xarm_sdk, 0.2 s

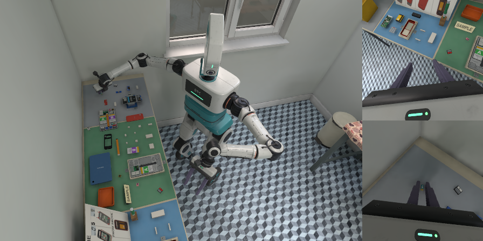R 424 -732 848, 0 -53 -85, -100 1 0, 19. L 527 336 982, 50 3 -87, 7 -100 0, 70. Base. Camera 950 604 2122, -47 -42 -77, -71 71 5
right.set_servo_cartesian([424.5, -732.4, 848.0, 179.9, -32.2, -90.3])
right.set_gripper_position(123)
left.set_servo_cartesian([527.1, 336.4, 982.3, -180.0, -29.9, 3.9])
left.set_gripper_position(465)
base.move(0.0, 0.0, 0.0)

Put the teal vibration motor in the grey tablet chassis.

right.set_servo_cartesian([424.5, -732.4, 842.0, 179.8, -32.0, -90.7])
left.set_servo_cartesian([527.1, 336.4, 982.2, -179.9, -29.9, 3.9])
